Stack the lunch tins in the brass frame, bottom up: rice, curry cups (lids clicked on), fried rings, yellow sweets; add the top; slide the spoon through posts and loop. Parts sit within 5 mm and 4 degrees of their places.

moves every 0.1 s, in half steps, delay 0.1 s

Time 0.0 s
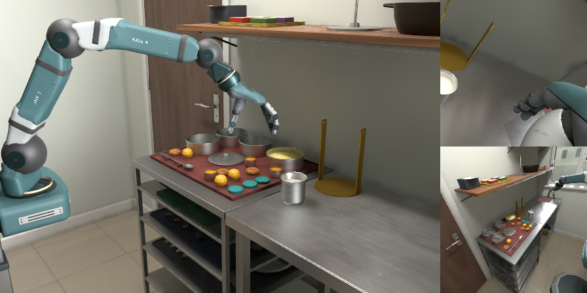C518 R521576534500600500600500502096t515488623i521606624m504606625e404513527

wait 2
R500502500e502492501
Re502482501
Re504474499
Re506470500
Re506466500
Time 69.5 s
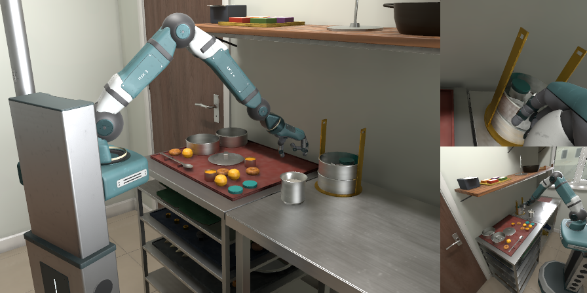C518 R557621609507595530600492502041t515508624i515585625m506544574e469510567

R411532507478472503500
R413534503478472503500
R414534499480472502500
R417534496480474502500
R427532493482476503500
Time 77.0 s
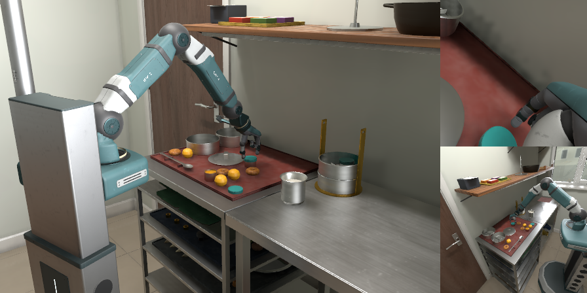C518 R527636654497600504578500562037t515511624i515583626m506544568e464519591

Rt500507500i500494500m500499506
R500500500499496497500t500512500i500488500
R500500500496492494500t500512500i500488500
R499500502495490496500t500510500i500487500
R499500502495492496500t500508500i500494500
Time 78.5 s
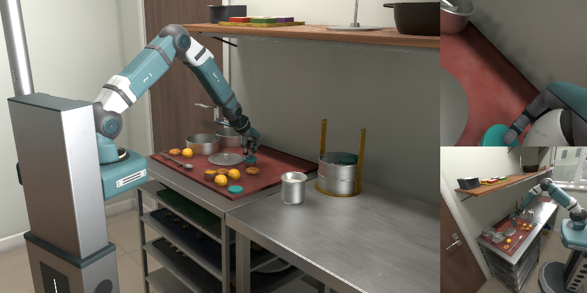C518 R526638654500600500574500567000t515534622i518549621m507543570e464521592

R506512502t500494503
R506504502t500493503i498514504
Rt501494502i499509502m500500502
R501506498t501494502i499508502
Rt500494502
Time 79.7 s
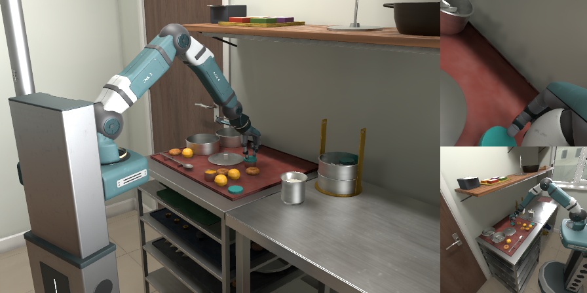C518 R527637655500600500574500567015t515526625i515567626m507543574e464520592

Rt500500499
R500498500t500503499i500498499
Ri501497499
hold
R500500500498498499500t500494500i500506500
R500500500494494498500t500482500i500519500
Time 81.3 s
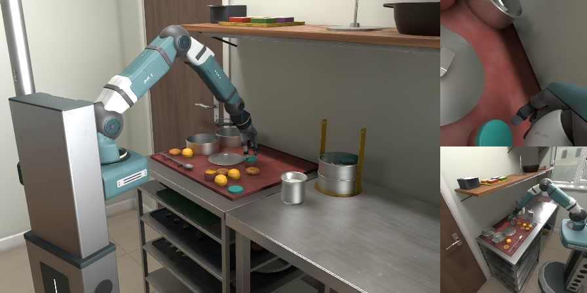C518 R528637654515597480545512589041t515508624i515585625m507543574e464521593

R500528500498498499500
R500522500
hold
hold
hold
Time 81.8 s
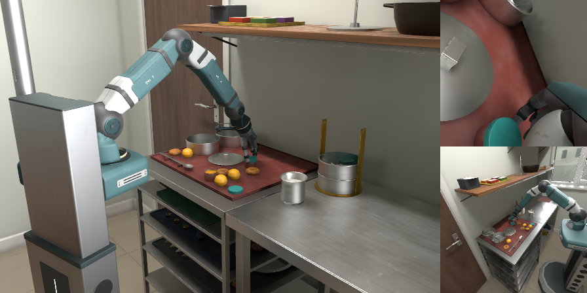C518 R528641654516597479543512589041t515508624i515585625m507543574e465524595

Rt500506500i500495500
hold
Rt500506500i500495500
Rt500504500i500495500
Rt500503500i500495500
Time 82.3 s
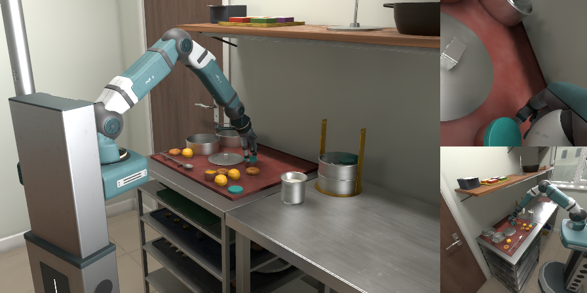C518 R528641654516597479543512589032t515514624i515579625m507543574e465524595

Rt500498500i500499500
Rt500503500i500496500
Rt501509499i501491499m500500497
Rt501513498i501487498
Rm500500497
Rt500514498i501486498m500500497
Rm500500497
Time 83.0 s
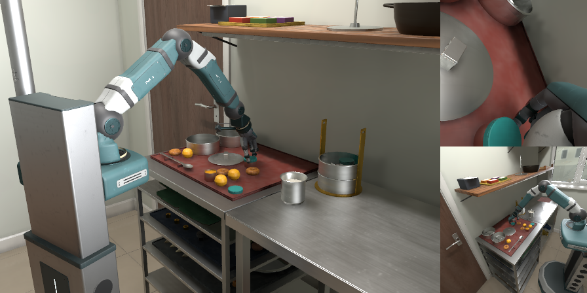C518 R528641654516597479543512589030t515515624i515577625m507544570e465524595

Rm500500497
Rt501514498m500500497
hold
Rm500500497
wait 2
R498476499m500501498
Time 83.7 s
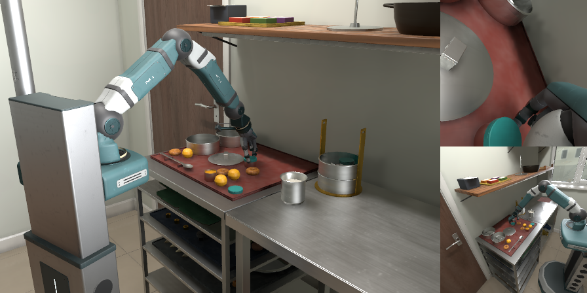C518 R528641654516597479543512589030t515516624i515577625m507544565e465524595

R497450497
R495428484
R496416467499502502500
R505414451499506502500
R516418438497510501500
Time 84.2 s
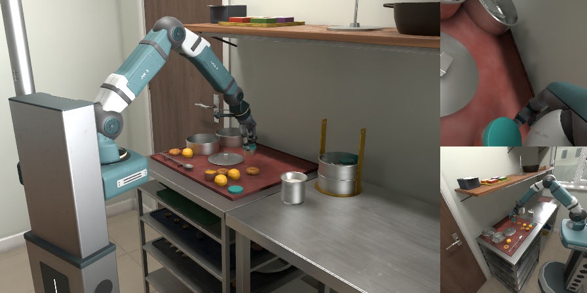C518 R528621646515596478546513588030t515516624i515577625m507545563e459512586

R530430428497514501500
R543440421497516501500
R554452419497518501500
R563462417497520501500
R569472417497520501500
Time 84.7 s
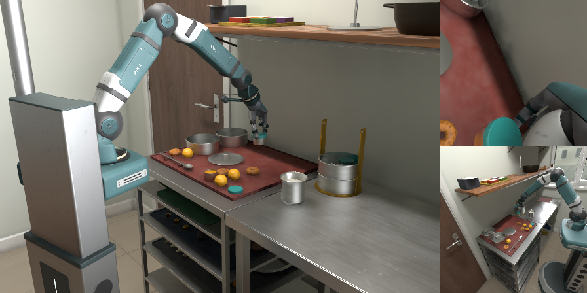C518 R538608628511596475558514580030t515516624i515577625m507545563e457505574

R574482417497518503500
R579490420497518501500
R584494424497518501500
R588500430497516501500
R590506437497516501500
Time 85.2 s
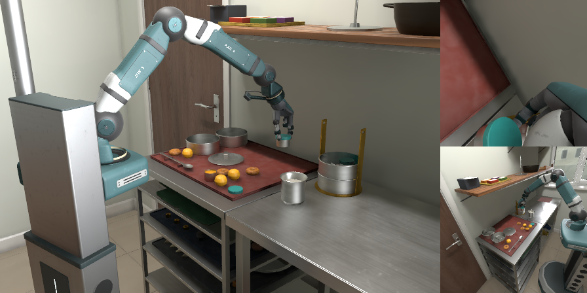C518 R559605608504596472570517569030t515516624i515577625m507545563e467509569

R596512445497514501500
R598516458497510501500
R595520479498506499500
R589520499500504500500
R578520525499498502500
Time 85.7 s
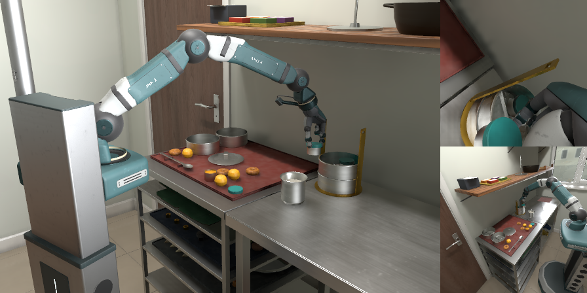C518 R583609600499596471575520563030t515516624i515577625m507545563e484528568

R566518543497494501500
R548516545
R530508537501496498500
R514502521
hold
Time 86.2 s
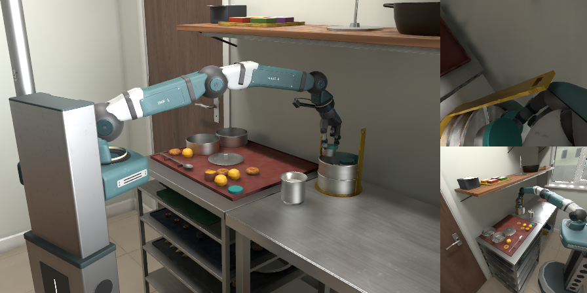C518 R595613609499595470573521565030t515516624i515577625m507545563e493552574

hold
hold
R500520500500502500500
R502544501501504503500
R502558501
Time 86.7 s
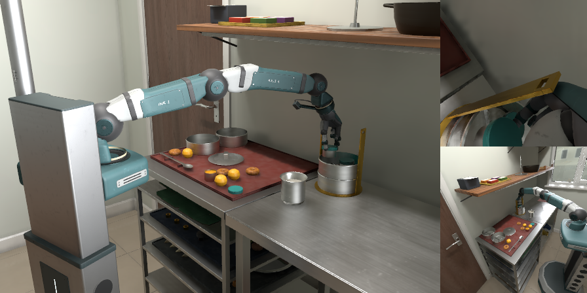C518 R595618609498595470574522564030t515516624i515577625m507545563e494555574

R502558501
R498546499
R498528499
R500514500
hold
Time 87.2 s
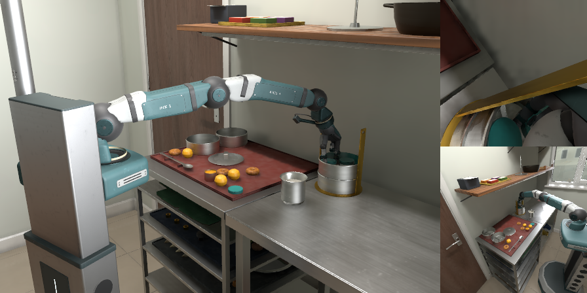C518 R595628609498595470574522564030t515516624i515577625m507545563e494559574

hold
R499498502t501510499i501489499
Rt500503500i500496500
R500498500t500499500i500501500
Rt500497500i500503500
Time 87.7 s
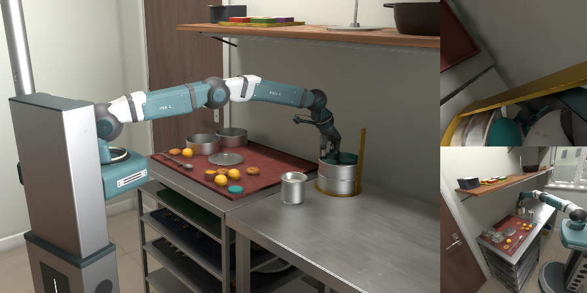C518 R595628609498595470574522564032t515514624i514578626m507545563e494559574

Rt500495500i500505500
R500496500t500495500i500505500m500499505
R500486500t500497500m500500506
R500472500m500500507
R500462500i501500500m500500506
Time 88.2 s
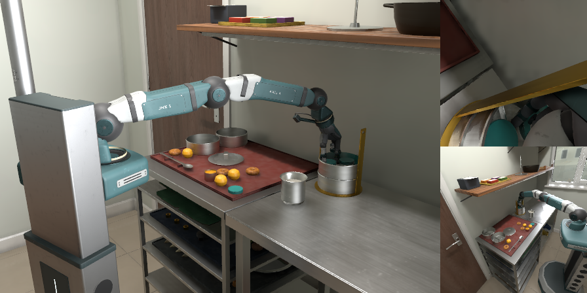C518 R595625609498596470574521564039t515510624i514584625m507544569e494557574

R498460499m500499505
R498474499
R500490500
hold
hold
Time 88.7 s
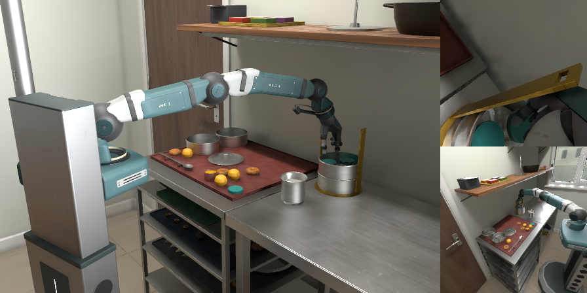C518 R595619609498596470574522564039t515509624i515584626m507543574e494555574

R485492482503506499500t501499500i500502500
R468486464505514497500
R444480452509518497500
R426482450509520497500t500499500
R409490458509518497500
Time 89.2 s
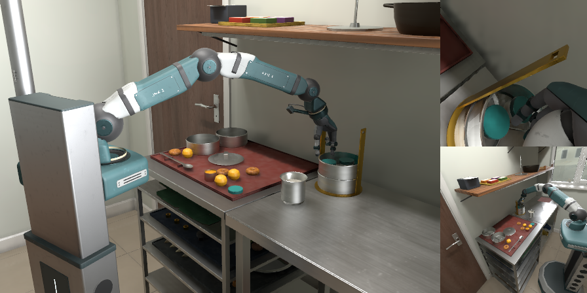C518 R582616599497597478583515554041t515508624i515585626m507543574e485530569

R397502468509514499500
R391512479508510501500
R391520487508508501500
R391526494508508501500
R391528498508506501500
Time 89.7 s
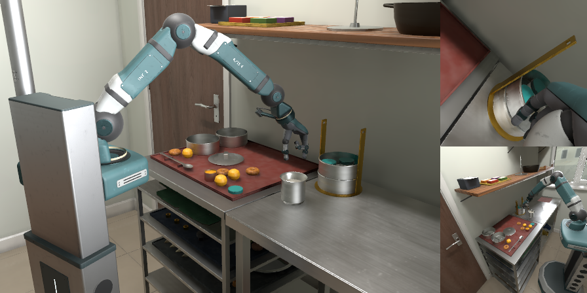C518 R556619596498599485587509548041t515508624i515585626m507543574e468509564

R393530499509506499500
R393534499509506499500
R393536499508504501500
R396536497508504501500
R402536497511506499500
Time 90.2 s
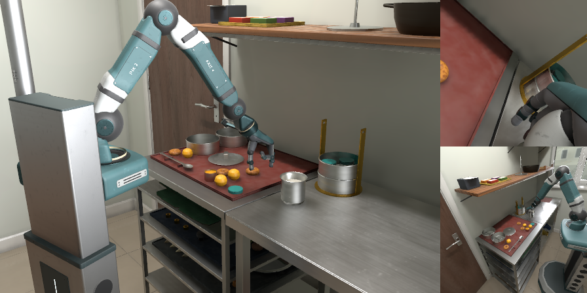C518 R528628595500600494590503544041t515508624i515585626m507543574e458501564

R411536496511504499500
R428530495506502500500
R448520498504502501500
R472510501
R491504501
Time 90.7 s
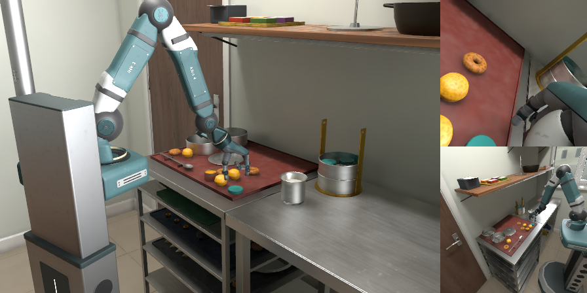C518 R511634595500600500591500542041t515508624i515585626m507543574e455500565

hold
R500500500500500500500
hold
R500502500
R499514502
R499528502
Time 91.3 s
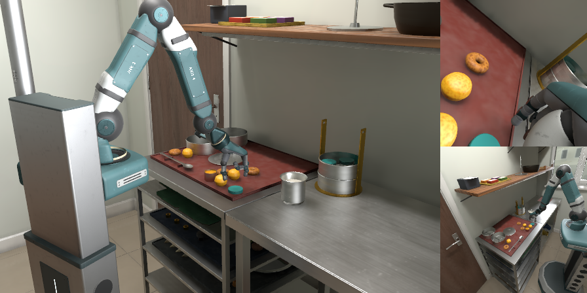C518 R511635595500600500591500542041t515508624i515585626m507543574e456501566

R501540503
R500546500
R500540500
R500530500
R500518500
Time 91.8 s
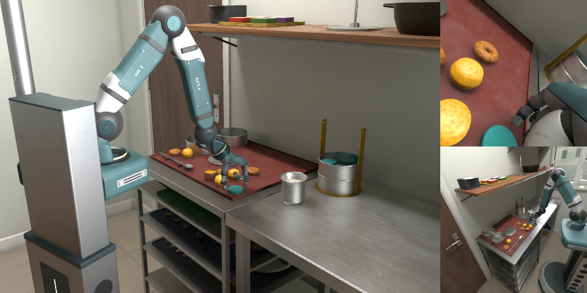C518 R511645595500600500591500542041t515508624i515585626m507543574e465508570

hold
hold
Rt500505500i500495500
hold
Rt500505500
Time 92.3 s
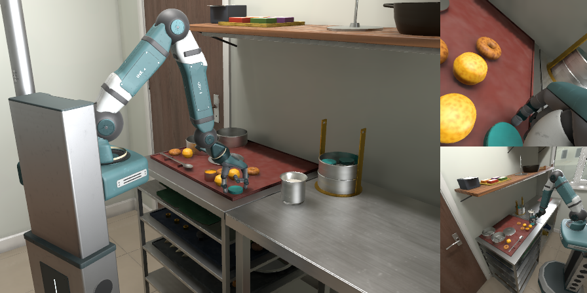C518 R511647595500600500591500542037t515511624i515584625m507543574e466509570

Rt500504500i500495500
Ri500495500
Rt500503500
Rt500503500i500495500
Rt500504500i500495500
Rt500499500i500499500
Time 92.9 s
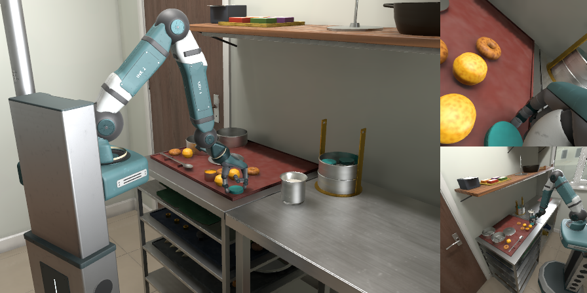C518 R511646595500600500591500542030t515516624i515580626m507543573e466509570

Rt500503500i500496500
Rt501507499i501492499m500500498
Rt501511499i501489499m500500497
Rm500500497
Rt500510499i501488499m500500497
Rt500510499m500500497
Rm500500497
Rm500500497
R500500500
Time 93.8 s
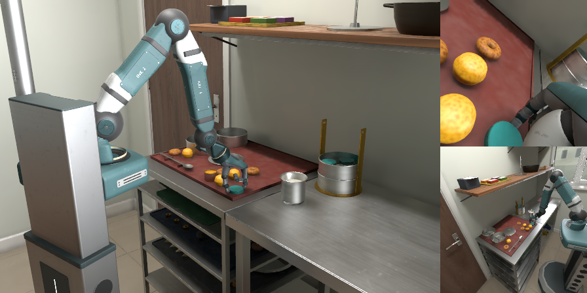C518 R511646595500600500591500542029t515517624i515579626m507543568e466509570

R497484501m500500497
R494464504
R485448514500496500500
R475442525500490500500t501511498m500501498
R464446539500486500500
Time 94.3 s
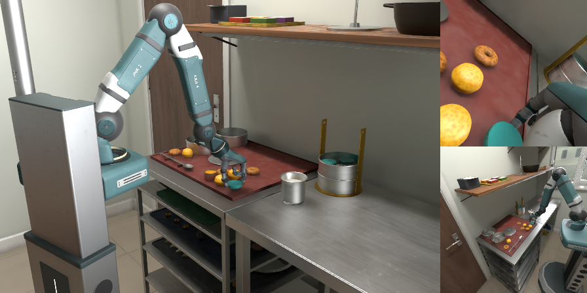C518 R509638597500600500590500544029t515517625i515578626m507543565e456502567

R454456550500482500500
R446472562499478502500
R440486569499476502500
R444500568500476500500
R448508563502480501500
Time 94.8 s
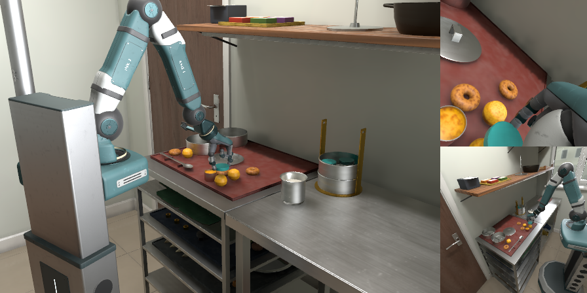C518 R496630611500600499580500560029t515517624i515578626m507544563e445497570

R458512551502484501500
R470510539500488500500
R482506524
hold
R497500503502500501500
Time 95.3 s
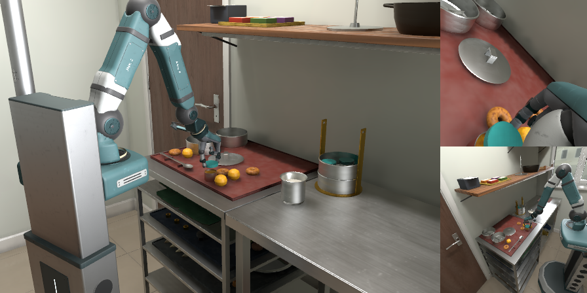C518 R488632621500600500572500569030t515517624i515578626m507544563e445498575

hold
R498502499
R498514499
R500528500
R502530501
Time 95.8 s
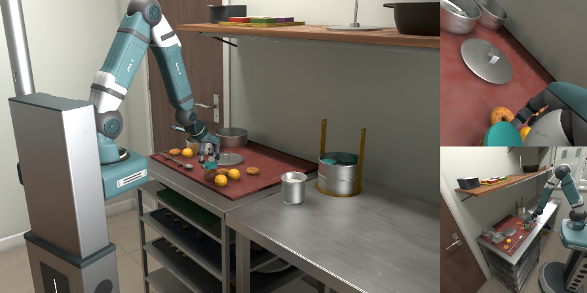C518 R488635621500600500573500569030t515517624i515578626m507544563e447500577

R500526500
R498518499500500500500
R500514500
hold
hold
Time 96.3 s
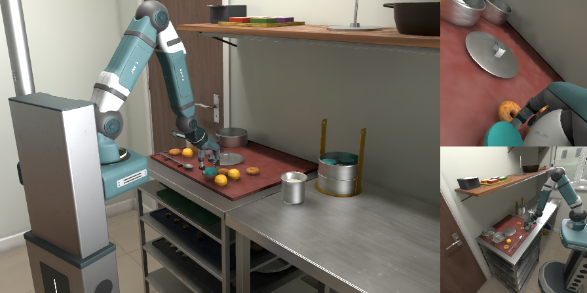C518 R488640621500600500573500569030t515517624i515578626m507544563e450503580

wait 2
Rt500506499i500494499
R500498500t500501500i500499500
Rt500498500i500502500
R500498500t500496500i500504500
R500488500t500496500i500504500
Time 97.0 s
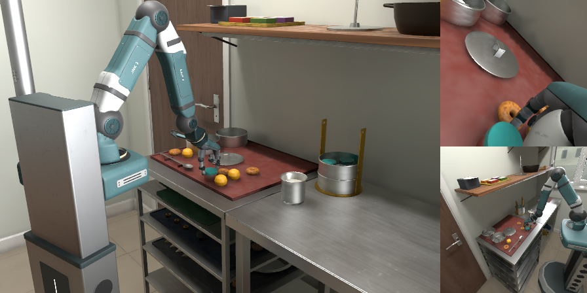C518 R488639621500600500573500569033t515514624i515581626m507544563e450503580

R500478500
R498482499t500498500i500501500m500499504
Rm500500506
Rm500501507
Rm500500506
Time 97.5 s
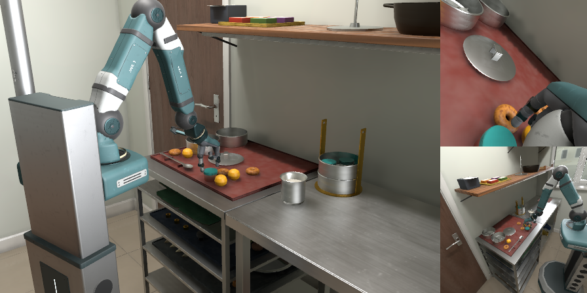C518 R488636621500600500573500569037t515511624i515583626m507544569e447501578

Rt500506500i500494500m499500506
R503498499t500512500i500488500
R504498499i500488500
R504500501t500510500i500487500
Rt500509500i500494500
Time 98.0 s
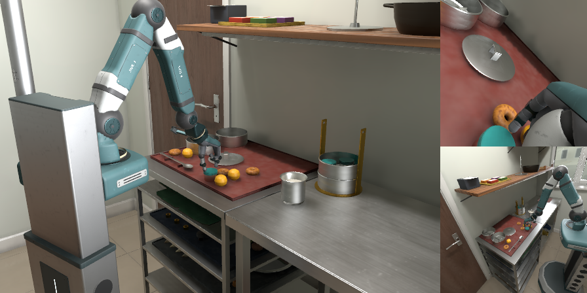C518 R488636621500600500573500569020t515522624i515571626m506544574e448501578

R500506500t500502500i500494500
R500510500t500503500
R500514500i500495499
R501516498t501509498i502489497m500500498
R499522497t502517495i503483494m500500497
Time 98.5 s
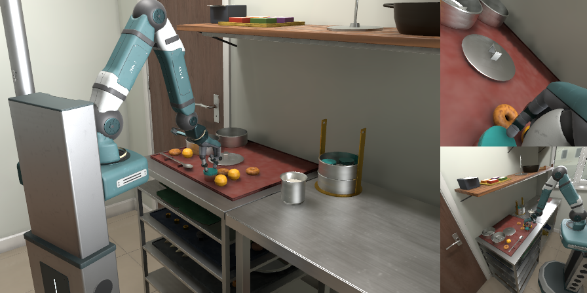C518 R488637621501600501573499569014t515525625i515565625m506544574e449502579

R499528497t502518495i503483495
Rt501515496i501491497m500500497
Rt501511498i500499500m500500497
R509512505t500496503i497516505m500500502
R509502505501500498500m500500502
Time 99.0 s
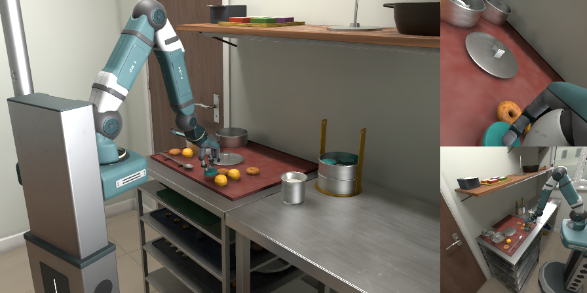C518 R488638621499600499573501569005t515530624i516556623m506544571e449502579

R508494502t501496502
R503492499i499506501m500500502
hold
R500496500t500501500i500501500
hold
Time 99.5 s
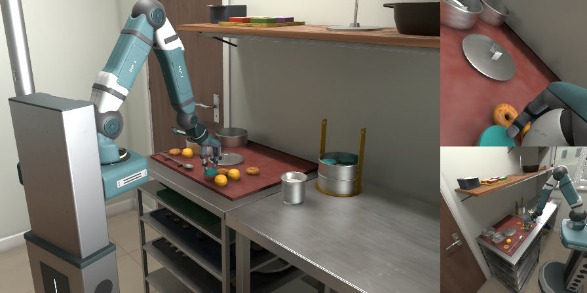C518 R488636621500600500573500569012t515528625i515565625m506544574e448501578

R500500500
hold
R500500500
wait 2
R500500500500498500500t500497499i500503500
Rt500485499i500515500
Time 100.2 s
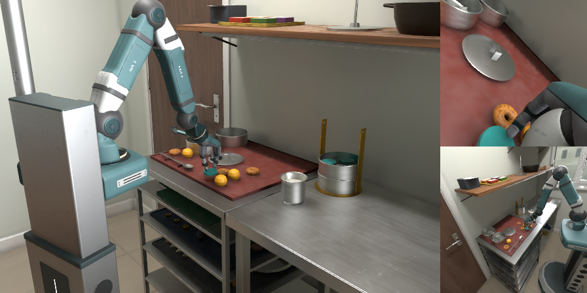C518 R488636621500600500572500569011t515528625i515565625m506544574e448501578

R499500502499496497500t500479500i500521500
hold
R498500499499496497500
R498500499499496497500
R499500502498496499500
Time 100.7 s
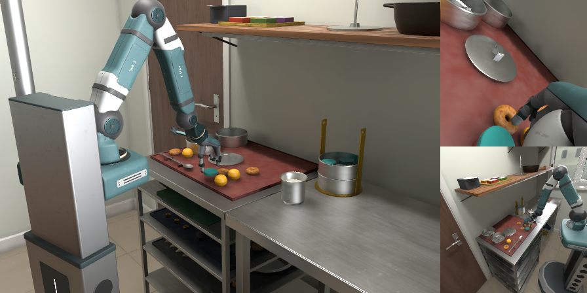C518 R488636621502600499570500572042t515508625i515586625m506544574e448501578

hold
R500500500
hold
hold
R500504500
R500516500
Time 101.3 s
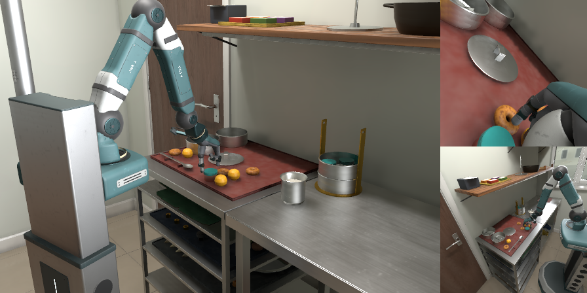C518 R488637621502600498569500572043t515507625i515586625m506544574e448501578

R500528500
R500522500
hold
hold
hold
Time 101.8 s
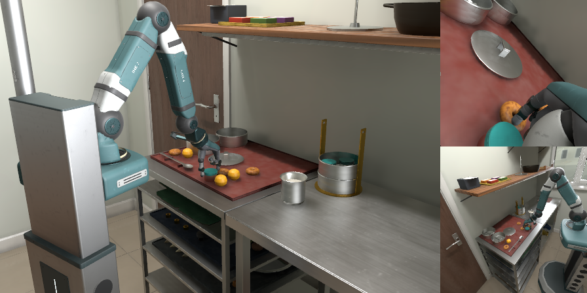C518 R488640621502600498569500572043t515507625i515586625m506544574e450504581

Rt500504500i500495500
hold
Ri500495500
Rt500503500i500495500
Rt500503500i500495500
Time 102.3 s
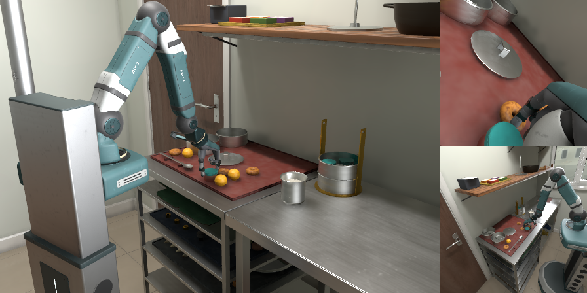C518 R488640621502600498569500572036t515511625i515580625m506544574e450504581

Ri500495500
Rt500503500i499500500
Rt500499500i500499500
Rt500504499i500495499
Rt500509499i501489499m500500497
Rt500513498i501486498
Ri501488498m500500497
Rt501515498i501486498m500500497
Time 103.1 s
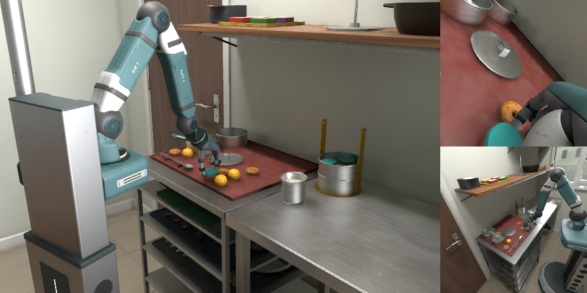C518 R488640621502600498569500572031t515514624i515576625m506544571e450504581

Rm500500497
Rm500500497
R500496500m500500497
R504480499
R511462499500502500500m500500497
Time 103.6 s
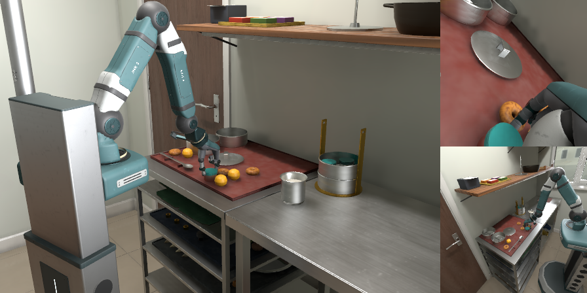C518 R488639622502600498569500572031t515514624i515576625m506544567e449503579

R528450499500506500500
R549446497500510500500m500500497
R573448495500514500500
R589448493500516500500
R594452489500516500500
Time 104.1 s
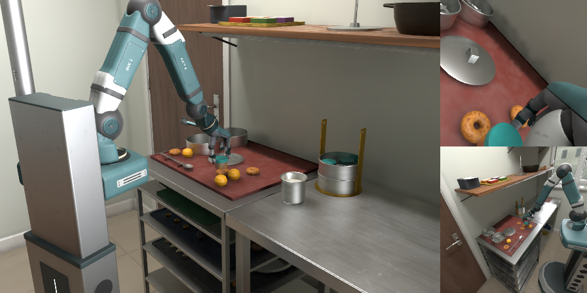C518 R503625621501600498576500565031t515514624i515576625m506544563e446498571

R597458486500516500500
R600464482500516500500
R603466481501514498500
R603470481501514498500
R602474479500514500500
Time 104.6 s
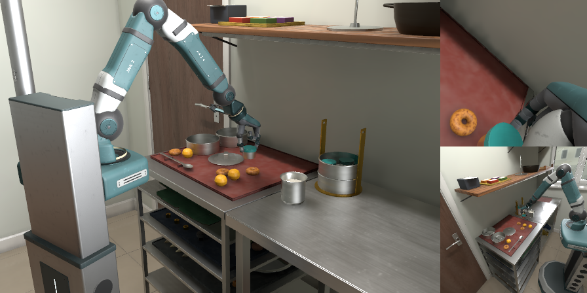C518 R529615617501600498585500553031t515514624i515576625m506544563e453500568

R604478477500514500500
R605482475501512498500
R605484475501512498500
R604486473501512498500
R604490473501510498500
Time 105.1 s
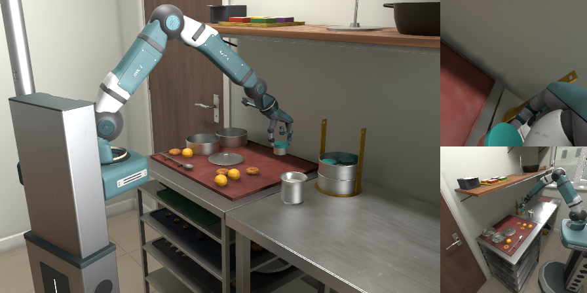C518 R557611611500600497591501542031t515514624i515576625m506544563e465508568

R602494472501510498500
R602496470501510498500
R602498470501510498500
R602502470501510498500
R601506468501510498500
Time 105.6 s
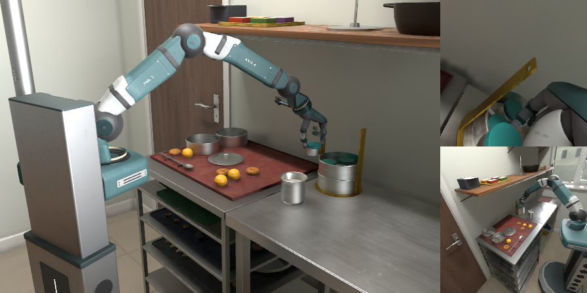C518 R584610604500600497594501534031t515514624i515576625m506544563e481523567

R595508468501508498500
R583510470501506498500
R564510477501506498500
R545508483
R526504492
